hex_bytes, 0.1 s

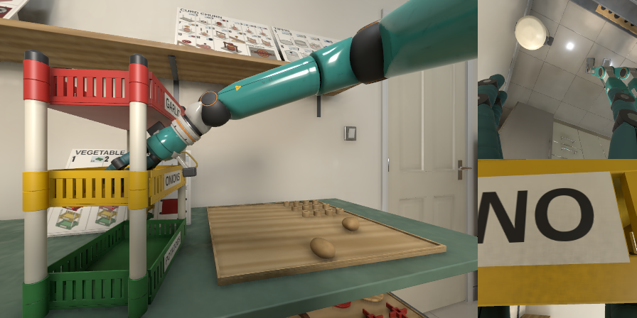R -233 42 359, -79 62 -5, 7 1 -100, 38, tips 0 -27 145, 12 29 147, -12 28 146. L -496 -28 -295, 0 100 0, 81 0 59, 126, tips 0 75 145, 12 -74 147, -12 -74 147. Base. Head -36 0. Camera 1088, 0 0 100, 100 0 0

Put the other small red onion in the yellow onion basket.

800800800800800800D078007B283D80083F82680083F826800800800800800800000800800800800800800800800800800800800800800
